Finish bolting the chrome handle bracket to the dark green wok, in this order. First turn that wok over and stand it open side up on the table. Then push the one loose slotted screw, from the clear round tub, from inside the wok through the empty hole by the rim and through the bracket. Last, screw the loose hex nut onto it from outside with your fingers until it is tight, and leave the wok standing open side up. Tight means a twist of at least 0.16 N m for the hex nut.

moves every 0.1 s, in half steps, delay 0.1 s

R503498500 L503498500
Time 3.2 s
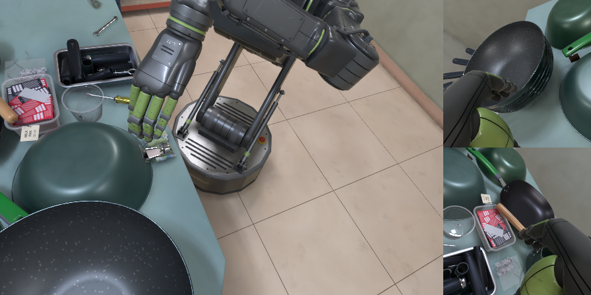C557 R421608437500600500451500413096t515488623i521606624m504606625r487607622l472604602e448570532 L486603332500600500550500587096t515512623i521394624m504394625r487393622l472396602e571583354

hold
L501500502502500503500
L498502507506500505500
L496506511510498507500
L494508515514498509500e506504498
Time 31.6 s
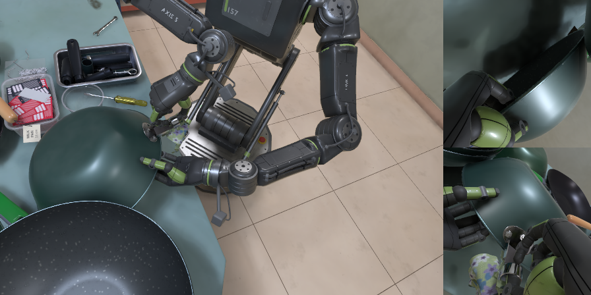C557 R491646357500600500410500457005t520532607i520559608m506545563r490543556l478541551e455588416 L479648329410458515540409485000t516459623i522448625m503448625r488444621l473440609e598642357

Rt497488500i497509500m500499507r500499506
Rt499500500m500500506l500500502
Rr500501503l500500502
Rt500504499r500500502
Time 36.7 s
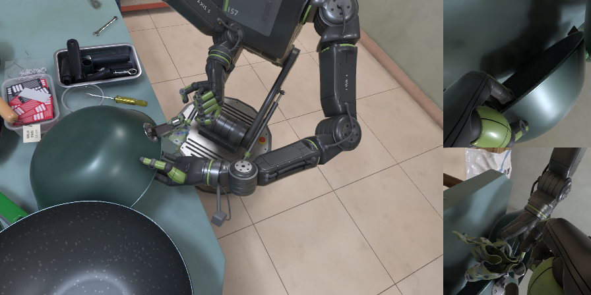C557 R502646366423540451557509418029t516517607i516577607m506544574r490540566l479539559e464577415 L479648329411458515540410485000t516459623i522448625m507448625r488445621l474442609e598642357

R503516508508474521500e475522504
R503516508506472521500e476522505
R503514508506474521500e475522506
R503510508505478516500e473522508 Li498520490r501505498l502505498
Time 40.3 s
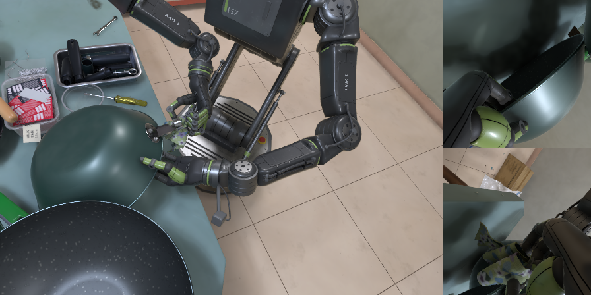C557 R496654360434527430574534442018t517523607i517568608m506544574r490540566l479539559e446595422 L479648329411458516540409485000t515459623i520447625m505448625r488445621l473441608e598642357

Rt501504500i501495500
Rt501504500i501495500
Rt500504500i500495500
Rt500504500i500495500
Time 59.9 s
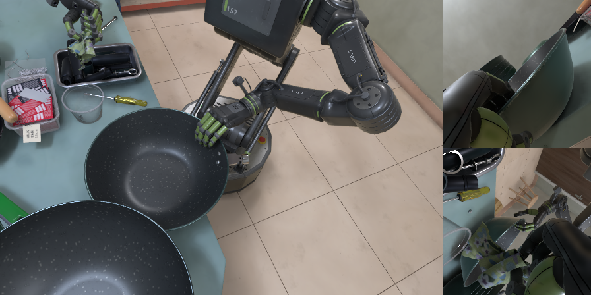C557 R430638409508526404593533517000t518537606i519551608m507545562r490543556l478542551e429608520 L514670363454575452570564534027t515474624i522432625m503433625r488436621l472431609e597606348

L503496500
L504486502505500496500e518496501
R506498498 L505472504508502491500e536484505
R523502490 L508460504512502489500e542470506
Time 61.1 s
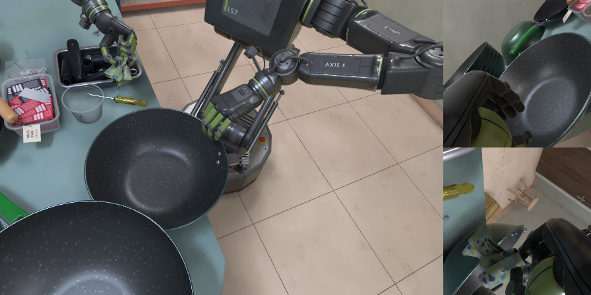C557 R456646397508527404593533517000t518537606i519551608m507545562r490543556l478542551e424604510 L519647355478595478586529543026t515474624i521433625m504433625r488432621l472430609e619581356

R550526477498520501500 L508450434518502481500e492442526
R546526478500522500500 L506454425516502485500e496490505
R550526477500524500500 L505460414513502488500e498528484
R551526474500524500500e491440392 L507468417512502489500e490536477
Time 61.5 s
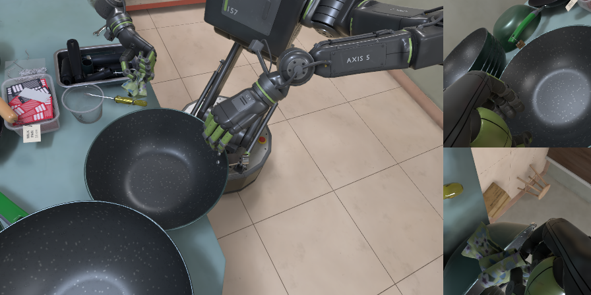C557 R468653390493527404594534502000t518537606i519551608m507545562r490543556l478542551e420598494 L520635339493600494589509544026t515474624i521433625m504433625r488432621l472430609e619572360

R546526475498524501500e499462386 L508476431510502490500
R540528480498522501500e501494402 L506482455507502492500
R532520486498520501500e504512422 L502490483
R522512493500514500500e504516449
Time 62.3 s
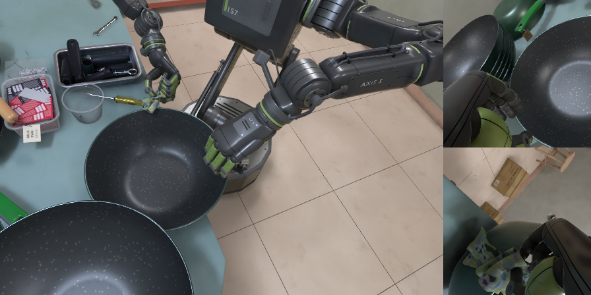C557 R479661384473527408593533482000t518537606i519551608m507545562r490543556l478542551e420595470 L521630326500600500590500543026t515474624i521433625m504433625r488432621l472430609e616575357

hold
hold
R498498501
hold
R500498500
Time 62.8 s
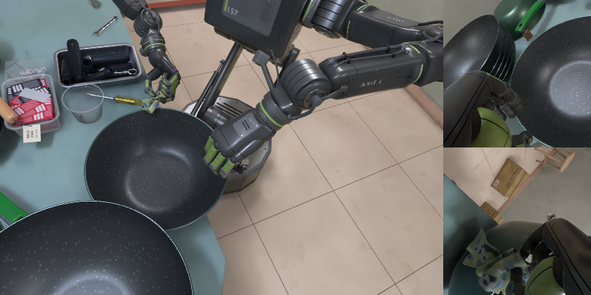C557 R479661384473527408593533482000t518537606i519551608m507545562r490543556l478542551e420595470 L521630326500600500590500543026t515474624i521433625m504433625r488432621l472430609e616575357

hold
hold
R503506500498506501500
R506514501497512502500e500530480
R508520501494518502500e499548476
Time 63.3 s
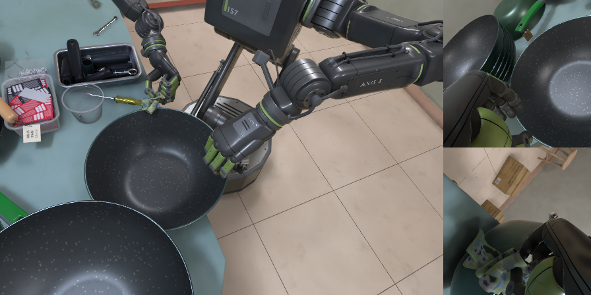C557 R479662384470526408592534479000t518537606i519551608m507545562r490543556l478542551e420596468 L521630326500600500590500543026t515474624i521433625m504433625r488432621l472430609e616575357

R508524501494522502500e501560472
R510526500494520502500e507566472
R509524496492518503500e508564474
R508522491492514503500e513562478
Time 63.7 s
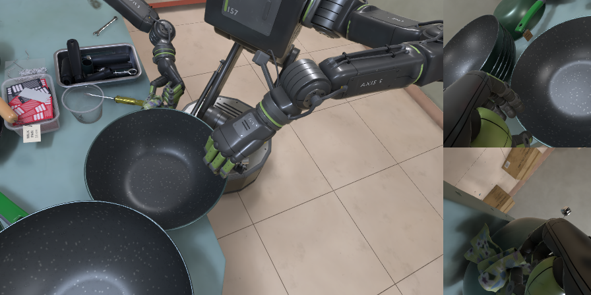C557 R480667384456522413587534464000t518537606i519551608m507545562r490543556l478542551e421608463 L521630326500600500590500543026t515474624i521433625m504433625r488432621l472430609e616575357

R510522487492510503500e514562485
R511522484492508503500e515558486
R511522484492506503500
R511520484494506505500
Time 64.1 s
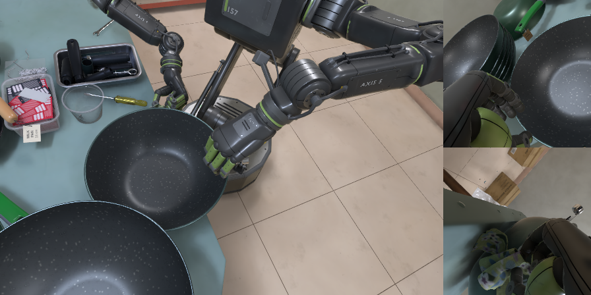C557 R482672380448516416583534455000t518537606i519551608m507545562r490543556l478542551e423622458 L521630326500600500590500543026t515474624i521433625m504433625r488432621l472430609e616575357

R510518483494506505500
R508518484495504504500
R508518487496504501500
R506518488496504501500
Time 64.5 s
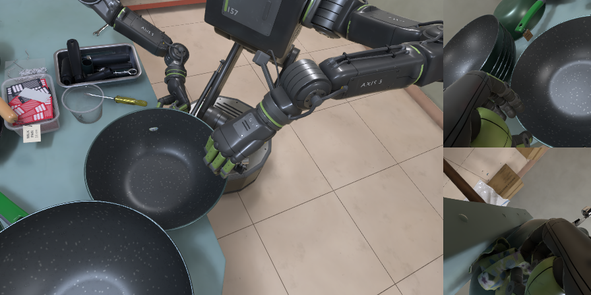C557 R483677377444511418580534451000t518537606i519551608m507545562r490543556l478542551e427628453 L521630326500600500590500543026t515474624i521433625m504433625r488432621l472430609e616575357

R506516488497504502500
R504512489
R504510492498502501500
R502506496
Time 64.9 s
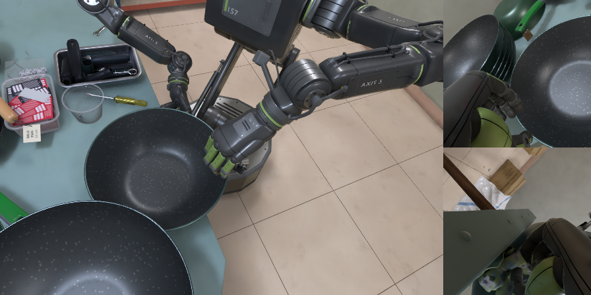C557 R484680374442509419578534448000t518537606i519551608m507545562r490543556l478542551e430633450 L521630326500600500590500543026t515474624i521433625m504433625r488432621l472430609e616575357

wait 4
R500498503
hold
hold
R500498503
hold
hold
R496500501
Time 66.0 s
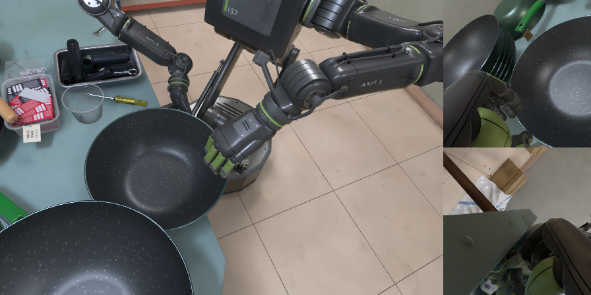C557 R484681374442509419578534447000t518537606i519551608m507545562r490543556l478542551e431634449 L521630326500600500590500543026t515474624i521433625m504433625r488432621l472430609e616575357

R492500499
R490500497
R493500498
R496500498
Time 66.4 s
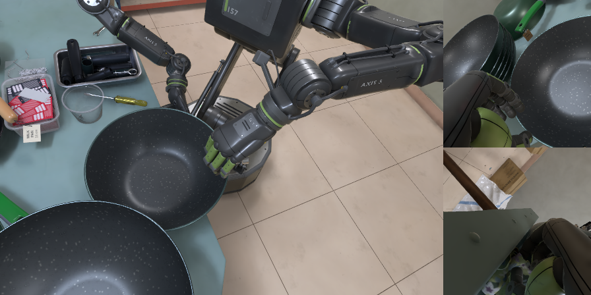C557 R483681373442509419578534447000t518537606i519551608m507545562r490543556l478542551e430633450 L521630326500600500590500543026t515474624i521433625m504433625r488432621l472430609e616575357

hold
hold
hold
R499496506t502514492i503487490m500500501r500500501l500500501
Rt501505497i501498496m500499505r500499502l501499503
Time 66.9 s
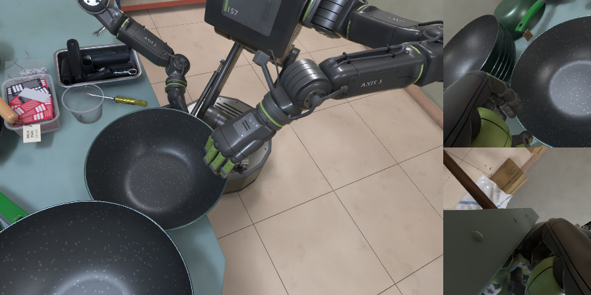C557 R482681373442509419578534447000t518537606i519551608m507545563r490543556l478542551e430633451 L521630326500600500590500543026t515474624i521433625m504433625r488432621l472430609e616575357

R499496506t500494501i499511499m500498506r500499505l501498507
R500496507t500490501i498515500m500499507r500498505l500498505
R500496507t500488502i498515501m500500506
R499496506t500494500i499507500m499500506r500500502l500500502
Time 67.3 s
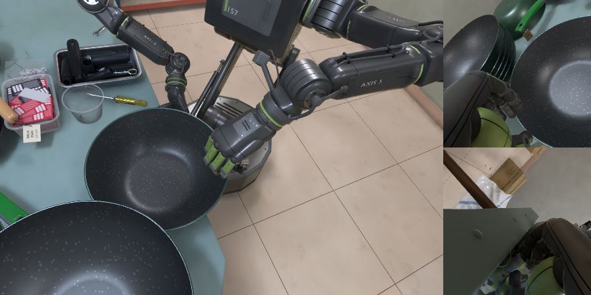C557 R482681374442509419578534447008t518530607i518563608m507543570r490541561l478539557e430633451 L521630326500600500590500543026t515474624i521433625m504433625r488432621l472430609e616575357

Ri500501500r500500502
Rr500500502l501500502
Rr500500502
Rr500500502
Rl500500501
Rr500499501
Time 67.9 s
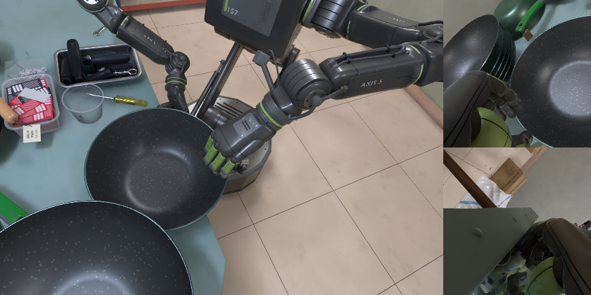C557 R482681374442509419578534447013t518527606i518567608m506543575r490541565l479539559e429633452 L521630326500600500590500543026t515474624i521433625m504433625r488432621l472430609e616575357

R502498503r500499501
R503498508
R507496512e500498497
R509496516
R512496516499500498500
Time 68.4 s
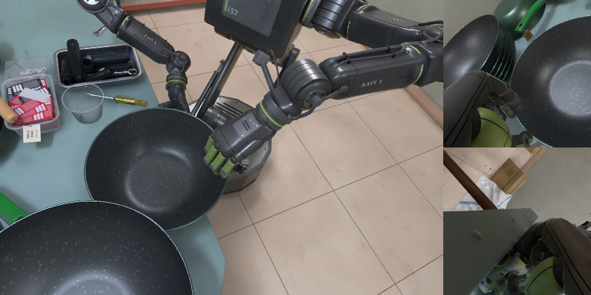C557 R483681376442509419578534447013t518527606i518567608m506543575r490540566l478539560e429633451 L521630326500600500590500543026t515474624i521433625m504433625r488432621l472430609e616575357

R512496516
R508496514
R504498509
hold
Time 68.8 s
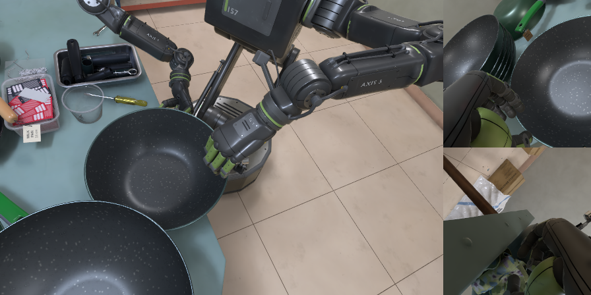C557 R485680378442509419578533447013t518527606i518567608m506543575r490540566l479539560e430634452 L521630326500600500590500543026t515474624i521433625m504433625r488432621l472430609e616575357

hold
hold
R500488510505502494500
R499478518510506487500
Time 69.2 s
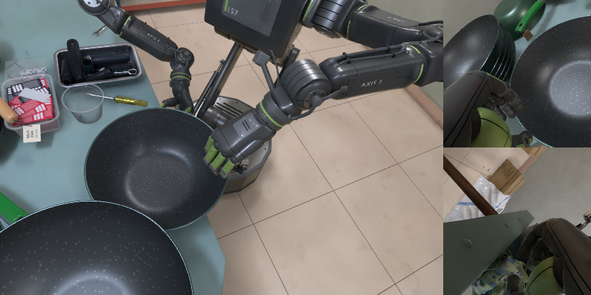C557 R485680379442510419578533447013t518527606i518567608m506543575r490540566l479539560e430634452 L521630326500600500590500543026t515474624i521433625m504433625r488432621l472430609e616575357

R495470524514508482500
R492466526516510478500
R490466523516510475500e480462517
R486468518518510474500
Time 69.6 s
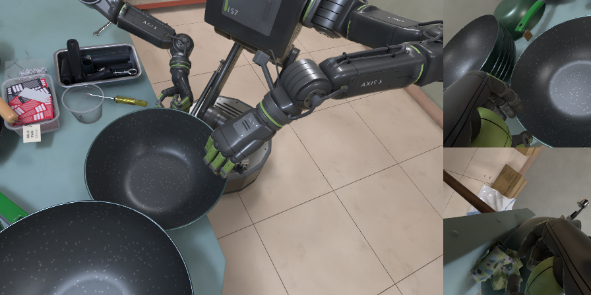C557 R484674385440530426580526446013t518527606i518567608m506543575r490540566l479539560e426627456 L521630326500600500590500543026t515474624i521433625m504433625r488432621l472430609e616575357

R484472515519512476500
R483472510518512474500
R482474509520512473500
R480474510520512473500
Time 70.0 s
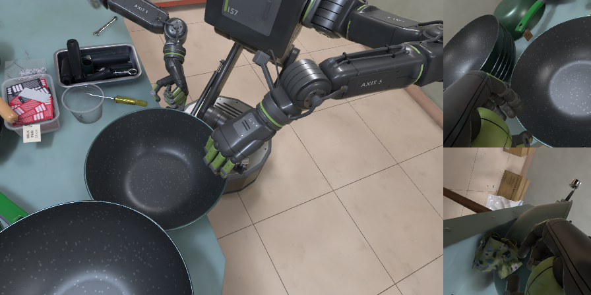C557 R481669388442549435580518443013t518527606i518567608m506543575r490540566l479539560e423621460 L521630326500600500590500543026t515474624i521433625m504433625r488432621l472430609e616575357

R481474512520512473500
R481474512520512473500
R482476509518512474500
R479476508518512474500
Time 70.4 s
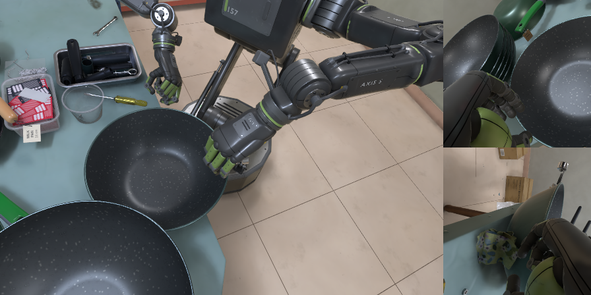C557 R477665390449569449578510438013t518527606i518567608m506543575r490540566l479539560e420612468 L521630326500600500590500543026t515474624i521433625m504433625r488432621l472430609e616575357

R476476508516516478500
R470476507512520483500
R465480507504526489500
R459482506501532494500
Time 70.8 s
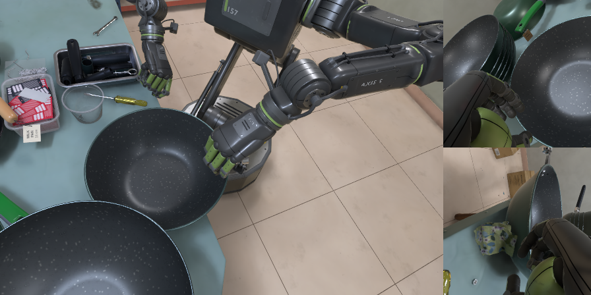C557 R470660393455581464568505427013t518527606i518567608m506543575r490540566l479539560e419605477 L521630326500600500590500543026t515474624i521433625m504433625r488432621l472430609e616575357

R456482505500534497500e502488509
R457482503500534500500
R456484501500534500500
R455484504499534498500
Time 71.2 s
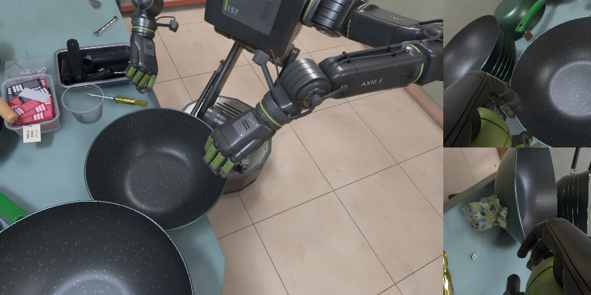C557 R461657394449582475549504413013t518527606i518567608m506543575r490540566l479539560e418603478 L521630326500600500590500543026t515474624i521433625m504433625r488432621l472430609e616574357

R455482504499534498500
R458482504498532501500
R464486502498528501500
R473488500500522500500
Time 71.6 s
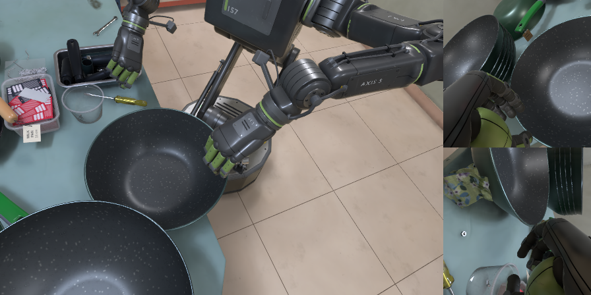C557 R451654395445583487526502404013t518527606i518567608m506543575r490540566l479539560e418603480 L521630326500600500590500543026t515474624i521433625m504433625r488432621l472430609e616574357

R488492501
hold
R501498502
hold
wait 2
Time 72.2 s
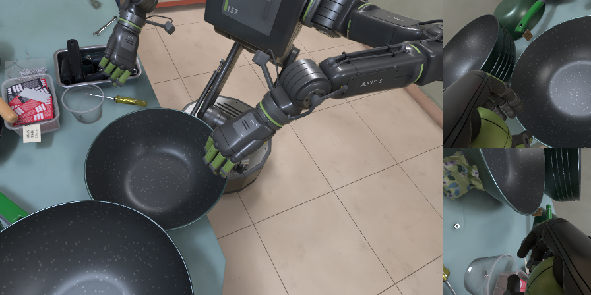C557 R448653395445583491519503402013t518527606i518567608m506543575r490540566l479539560e418602479 L521630326500600500590500543026t515474624i521433625m504433625r488432621l472430609e616574357

R501498502500502500500
R503498500
hold
hold
hold
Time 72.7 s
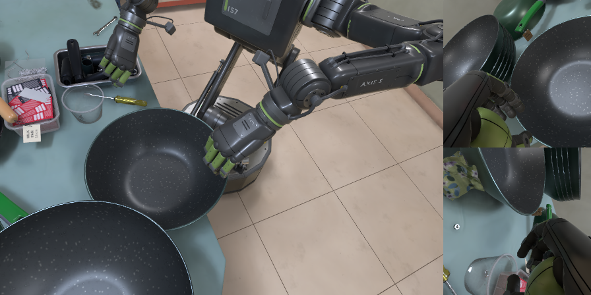C557 R449653395445583492519503402013t518527606i518567608m506543575r490540566l479539560e418602479 L521630326500600500590500543026t515474624i521433625m504433625r488432621l472430609e616574357

Rt500500501i499501502
Rt500494509i499509511m500501511
Rt500481517i499522517m499514534
Rt499469516i503531513m499544547
Rt500469507i505527504m501558536
Rt498480499i505514499m500542515
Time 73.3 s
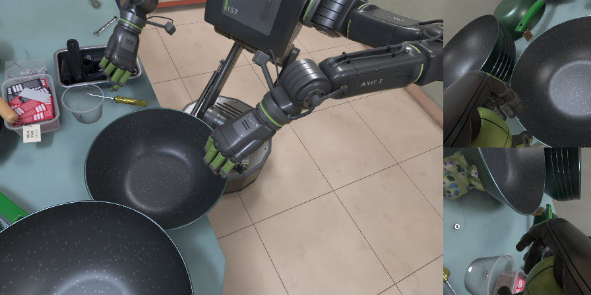C557 R449653395445583492519503402052t518508624i517591626m505558611r490540566l479539560e419602479 L521630326500600500590500543026t515474624i521433625m504433625r488432621l472430609e616574357

Rt498491498i505505499m502524501
Rm501510499
hold
hold
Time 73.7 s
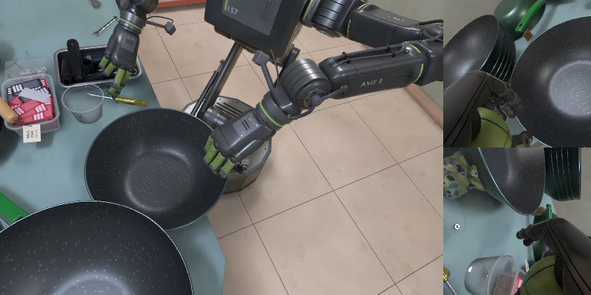C557 R449653395445583492519503402096t516488623i524605624m506604625r490540566l479539560e419602479 L521630326500600500590500543026t515474624i521433625m504433625r488432621l472430609e616574357

R495500504498506504500t500511501i500488501m500488500
R489504506496516508500t500517501
R483506508496522511500t500515501i500488500m500488500
R479508508495526514500t500513500i500490500m500488500
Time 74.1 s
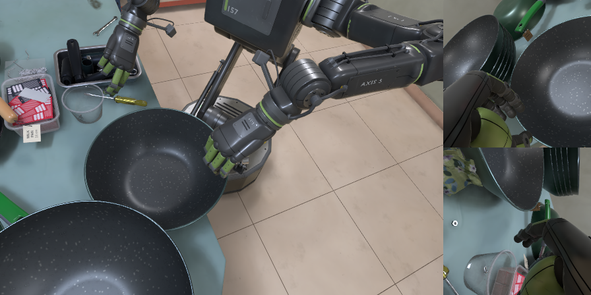C557 R447653396442581494513502401083t515498624i524595626m506597625r490540566l479539560e419603477 L521630326500600500590500543026t515474624i521433625m504433625r488432621l472430609e616574357

R476508508494530515500t499514500i500489500m500488500e505506464
R476508508494530515500t500513500i500489500m500488500e507506460
R476508508494530515500t500511500i500489500m500488500e504510462
R476510508494528515500t500508500i500488500m500488500
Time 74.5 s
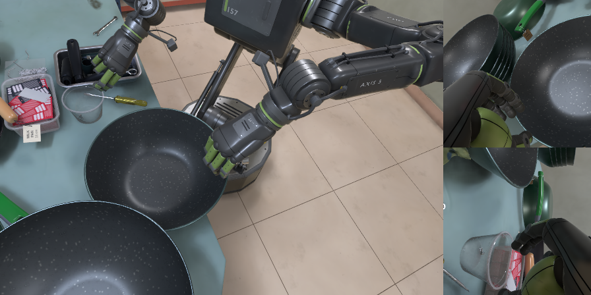C557 R441655398434575504491498400052t515515624i524582626m506582625r490540566l479539560e419605471 L521631326500600500590500543026t515474624i521433625m504433625r488432621l472430609e616575357

R476518508496520511500t500508499i499495499m500496499r500500499l500500499
R476522508498514507500t500501500i500496500m500496500r499500500l501500500
R479524508t501507499i500494499m500495499r500500499l500500499
R483520508500502503500t502521494i499486497m500488497r500501498l500500498
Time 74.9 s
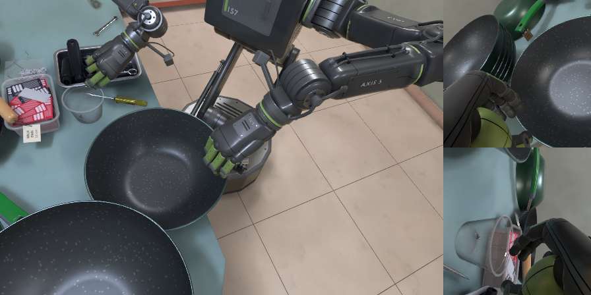C557 R436659400429570513475493403034t515524624i523572625m506573625r490540566l479539559e420608466 L521630326500600500590500543026t515474624i521433625m504433625r488432621l472430609e616575357

R491510504t500506499i500497499m500497499r500501500l500499500
R498502501t499492501i500505501m500504501r500500501l500500501
Rt499486503i501508502
hold
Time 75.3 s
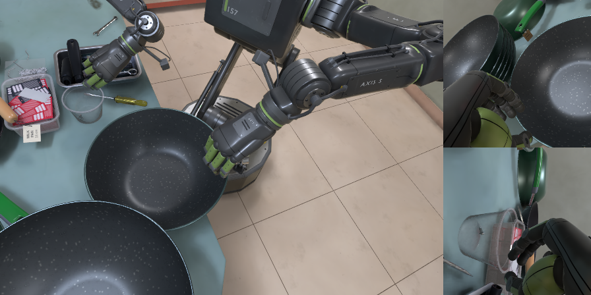C557 R433662400429569514474492404020t516531623i523566624m506567624r490541565l478539559e420609468 L521630326500600500590500543026t515474624i521433625m504433625r488432621l472430609e616575357

R501498502t500501501i500497501m500497501
R501504502t501511498i499495499m500496499r500500499l501500499
R501512502t500503500i500497500m500497500r500500501l501500500
R502520499t501512497i499493498m500495498r500500499l501500499
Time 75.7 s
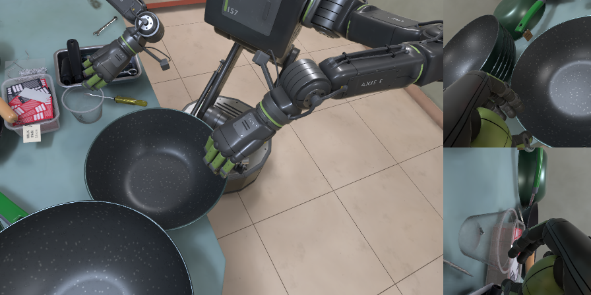C557 R433663400429569514474492404025t515527624i523567626m506568625r490540566l478539559e420610468 L521630326500600500590500543026t515474624i521433625m504433625r488432621l472430609e616575357

R502524499t499496501i500501500m500501501r500500501l500500501
R500526500t500508498i500496499m500496499r500500499l500500499
R501526502t499494502i501503501m500502501r500500501l500500501e502508493
R500522500m500501501e503504490
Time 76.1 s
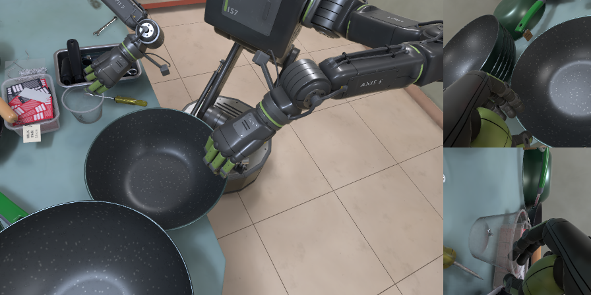C557 R433668400429569514474493404018t515532623i523564625m506565624r490540566l479539559e420613467 L521630326500600500590500543026t515474624i521433625m504433625r488432621l472430609e616575357

R500516500
hold
hold
hold
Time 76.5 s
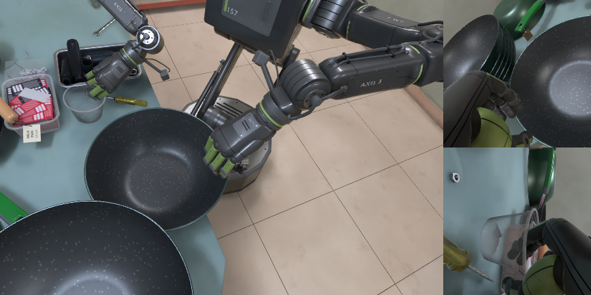C557 R433672400429569514474493404023t515528625i524566625m506566625r490540566l479539560e420614466 L521630326500600500590500543026t515474624i521433625m504433625r488432621l472430609e616575357

Rt500506500i500495500m500495500
hold
Rt500506500i500495500m500494500
Rt500505500i500495500m500494500
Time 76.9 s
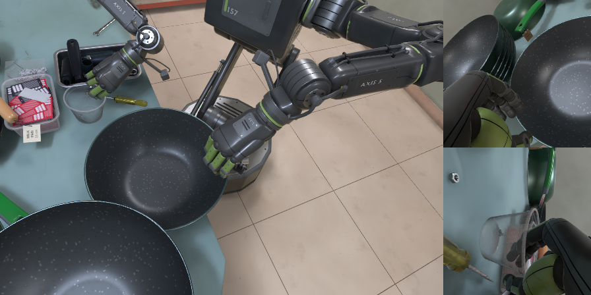C557 R433672400429569514474492404014t515533625i524562625m506562626r490540566l479539560e420614466 L521630326500600500590500543026t515474624i521433625m504433625r488432621l472430609e616575357

Rt500505500i500495500m500494500
Rt500505500i500494500m500494500
Rt500505500i500494500m500494500
Rt500506500i500497500m500495500
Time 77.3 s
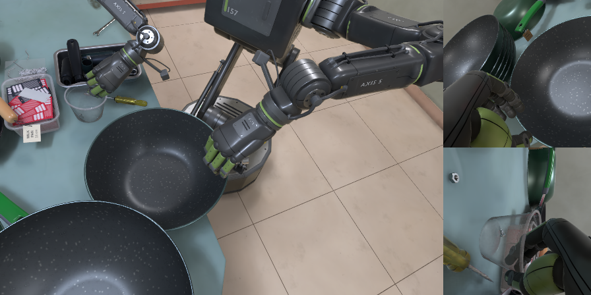C557 R433672400429569514474492404003t515538625i524556626m506555626r490540566l479539560e420613466 L521630326500600500590500543026t515474624i521433625m504433625r488432621l472430609e616575357

Rt501506497i499497498m500498498r500500499l500500499
Rt501512495i498495497m499497497r500500497l500500497
Rt502515494i498493497m499494496l501500497
Rr500500497
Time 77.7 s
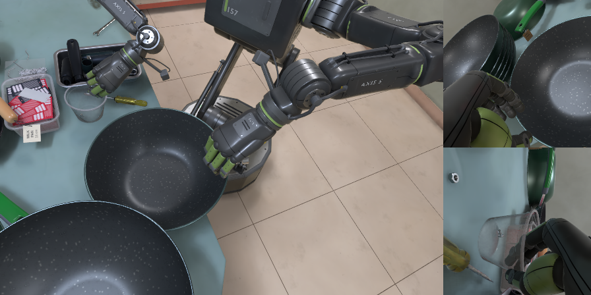C557 R433672400429569514474492404000t515540624i524555625m506554625r490540564l479539558e420613466 L521630326500600500590500543026t515474624i521433625m504433625r488432621l472430609e616575357

Rr500500497l501501497
Rt501513495r500500497
Rr500500497l500500498
Rr500500497l500500498
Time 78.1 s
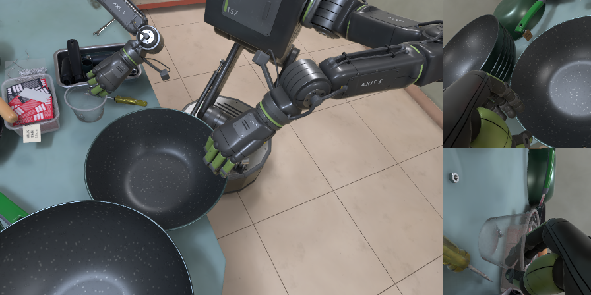C557 R433672400429569514474492404000t515540624i524555625m506554625r490540561l479540555e420613466 L521630326500600500590500543026t515474624i521433625m504433625r488432621l472430609e616575357

hold
Rr500501497l500501498
hold
hold
R500472500502502499500r499501499l500501499
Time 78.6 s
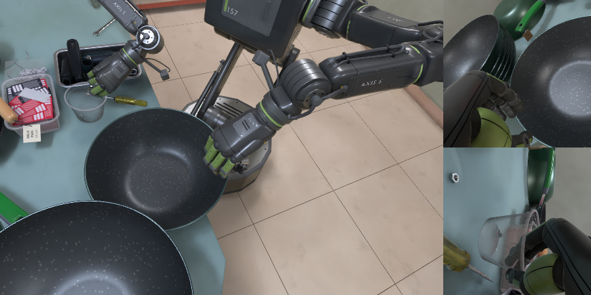C557 R433672400429569514474492404000t515540624i524555625m506554625r490541557l479541552e420613466 L521630326500600500590500543026t515474624i521433625m504433625r488432621l472430609e616575357

R500442500
R500418500
R502408499499500498500r500502499
R511410492498500497500e500456500 Le500498500
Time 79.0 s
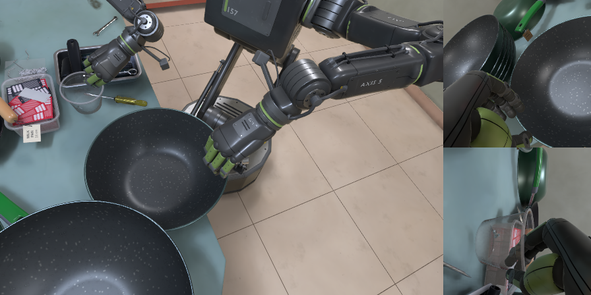C557 R433659400430569515473493404000t515540624i524554625m506554625r490542556l478542551e420609467 L521630326500600500590500543026t515474624i521433625m504433625r488432621l472430609e616575357

R522420483497500492500e505456484
R541446469496502485500
R559472455494502479500
R572488443491500474500
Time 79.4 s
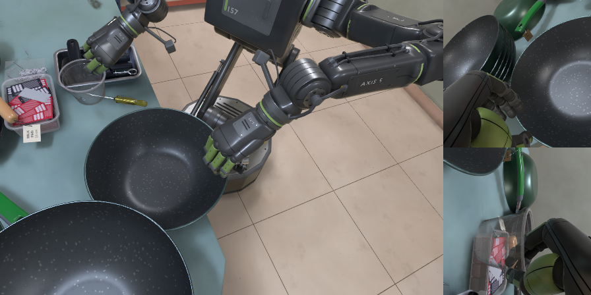C557 R440645394436576513472493404000t515540624i524554625m506554625r490543556l478542551e420601464 L521630326500600500590500543026t515474624i521433625m504433625r488432621l472430609e616574357

R579496438490500473500
R581500439488500471500e528508431
R580500440488500471500e529506438
R578500441490500470500e529512443
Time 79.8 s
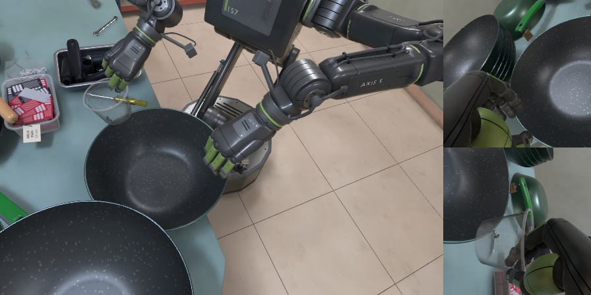C557 R458645380453588506471491405000t515540624i524554625m506554625r490543556l478542551e425602449 L521630326500600500590500543026t515474624i521433625m504433625r488432621l472430609e616574357

R580502440490500470500e534516442
R580502440488500471500e535516446 Le502506499
R580502440488500471500e535518451
R577502442488500471500e533524457
